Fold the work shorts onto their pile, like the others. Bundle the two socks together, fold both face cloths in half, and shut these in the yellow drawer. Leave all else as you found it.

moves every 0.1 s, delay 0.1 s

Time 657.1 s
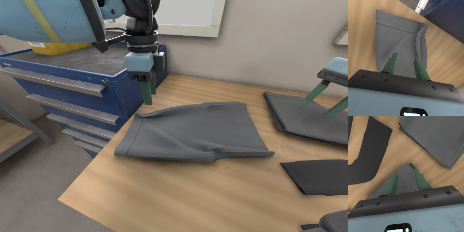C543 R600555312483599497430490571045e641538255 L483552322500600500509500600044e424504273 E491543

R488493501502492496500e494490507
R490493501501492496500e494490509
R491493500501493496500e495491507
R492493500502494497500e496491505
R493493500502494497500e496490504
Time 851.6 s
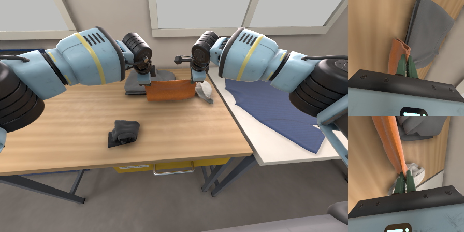C545 R524577383495583555492444583005e584535300 L469579378495583555493444583004e422530288 E494546

R500512492508499502500 L501513492508500500500
R501512490507499501500 L501513490507500500500
R501512489506500501500 L501512490506500501500
R501512488505500501500 L500512489505500501500
R500512488505500500500 L500512488505500501500
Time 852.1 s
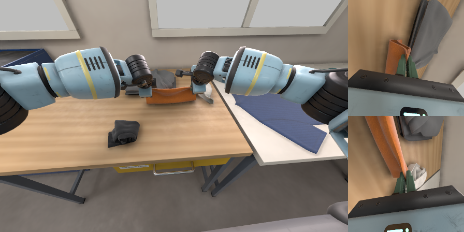C545 R525583378494576565493435575005e591539298 L469585373494576565493435575004e416532286 E494546

R501512488505500500500 L500512488505500500500
R501512488505500501500 L501512489505500500500
R501512489504500501500e508505497 L501512489505500501500
R501512489504500500500 L502512489504500501500
R501512488504500500500 L501512489503500500500e496503499
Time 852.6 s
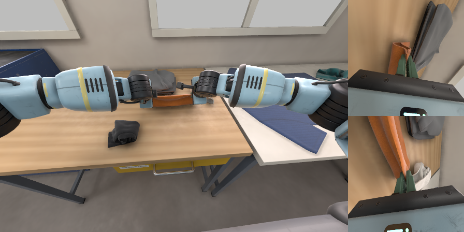C545 R525590371493569572494428569005e597543296 L470592366494569572494428569004e411535285 E494546

R501513488503500500500 L500513489503500500500
R501512490503500500500 L501512489504500500500
R501510491503500500500 L501510490504500500500
R501508492503500500500 L500508493
R501506495 L500506495502500501500
